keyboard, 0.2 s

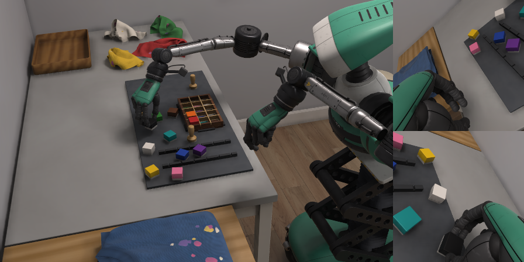R -193 863 1338, -2 100 -1, -56 -2 -82, 28, tips 15 25 124, 24 67 126, 7 68 125, -10 40 63, -21 39 58. L 149 779 1065, 2 100 0, 97 -2 23, 15, tips 15 -32 125, 24 -62 126, 6 -62 125, -10 -40 66, -21 -39 59. Base. Camera 1721, -2 56 83, 100 4 0

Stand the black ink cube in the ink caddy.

R> d22 r27 w12 q5 x15 index 0 -2 0 middle 0 -2 0 ring 0 0 -2 little 0 1 -2
